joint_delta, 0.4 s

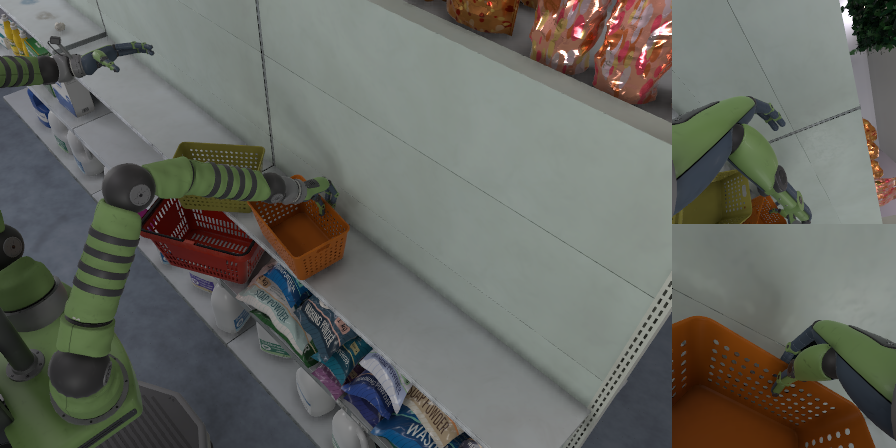R joints -43 48 -50 92 29 1 -11, 808 -167 480, 30 -3 -95, 95 -11 30, 1, tips 15 29 147, 22 45 143, 6 44 144. L joints 29 -1 -1 109 91 59 -25, 591 377 807, 39 -91 11, -92 -38 10, 118, tips 15 27 141, 23 -110 144, 6 -110 144. Torso joints 460. Camera 28 -1091 1658, 46 52 -72, 74 -67 -1

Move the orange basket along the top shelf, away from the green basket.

R632431574438453597419499t501515499i498491496m499492497
